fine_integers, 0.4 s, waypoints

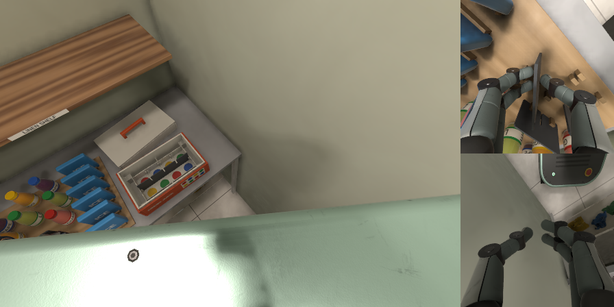R 183 -237 854, 15 0 -99, -1 100 0, 12, tips 0 -15 146, 12 14 147, -12 14 147. L 192 624 846, 11 -3 -99, -95 28 -12, 9, tips 0 13 144, 12 -13 146, -12 -13 146. Base. Camera 112 -4 1686, 44 -4 -90, -10 -100 0
18262,-23690,85381,-86,29918,26,1164,0,-1505,14559,1151,1369,14674,-1151,1370,14674,19186,62387,84634,-18321,24607,-1429,877,0,1284,14407,1151,-1348,14550,-1152,-1259,14580,0,0,0

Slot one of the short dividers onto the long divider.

18286,-23685,85368,-83,29934,42,1174,0,-1472,14578,1152,1412,14702,-1151,1412,14702,19184,62379,83422,-18314,24598,-1380,1330,0,1584,14507,1151,-1448,14651,-1151,-1422,14683,0,3,1
